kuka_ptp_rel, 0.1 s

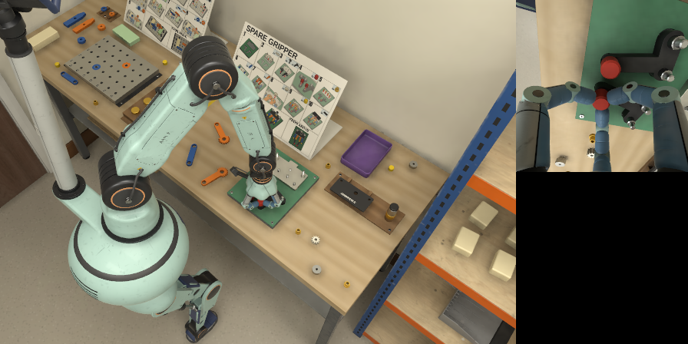R joints 33 29 133 17 14 -33, 273 -195 35, -1 1 -100, 95 -30 -1, 16, tips 0 -17 130, 14 8 130, -13 8 130. Torso joints 286. Base. Camera -305 -655 1322, 43 35 -83, 64 -77 0

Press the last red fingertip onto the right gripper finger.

PTP_REL {A1 -0.03, A2 0.32, A3 -0.03, A4 0.28, A5 -0.23, A6 -0.09}
GRIP(1.1)
